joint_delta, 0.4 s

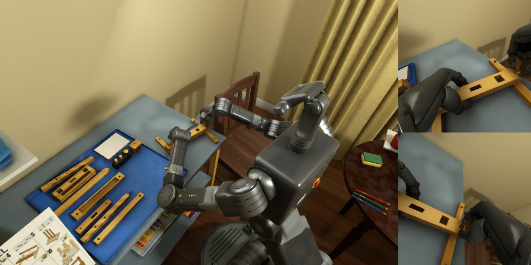R joints 40 22 -37 99 13 -91 48, 545 -161 65, 0 0 -100, 98 -21 0, 8, tips 12 31 125, 16 62 126, 6 44 75, -10 40 66, -21 39 60. L joints 50 20 -59 86 35 -56 59, 556 -11 39, -3 -43 -90, -100 8 -1, 30, tips 15 -25 124, 24 -69 125, 6 -69 125, -10 -43 56, -22 -41 51. Torso joints 299. Base. Camera -166 699 1137, 46 -53 -72, -70 -71 7

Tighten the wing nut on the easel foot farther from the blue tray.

R531392497408330320748492t508505499i499498499m500500500l500500500 L496498496492498504497486t500467488i497517495m499515495r500500500l501501501 B500500500
